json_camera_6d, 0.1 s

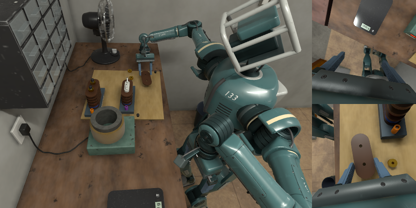R -66 -195 1269, 2 95 32, -98 9 -19, 57. L 122 200 607, -7 68 73, -30 -71 64, 110. Base. Camera 1747, 6 -69 -72
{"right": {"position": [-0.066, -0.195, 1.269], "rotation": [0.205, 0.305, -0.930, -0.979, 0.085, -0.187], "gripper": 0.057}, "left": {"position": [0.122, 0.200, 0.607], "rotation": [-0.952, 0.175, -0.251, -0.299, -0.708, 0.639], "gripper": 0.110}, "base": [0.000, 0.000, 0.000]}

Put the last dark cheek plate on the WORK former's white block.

{"right": {"position": [-0.080, -0.201, 1.221], "rotation": [0.179, 0.303, -0.936, -0.984, 0.072, -0.165], "gripper": 0.047}, "left": {"position": [0.122, 0.200, 0.607], "rotation": [-0.952, 0.175, -0.251, -0.299, -0.709, 0.639], "gripper": 0.110}, "base": [0.000, 0.000, 0.000]}
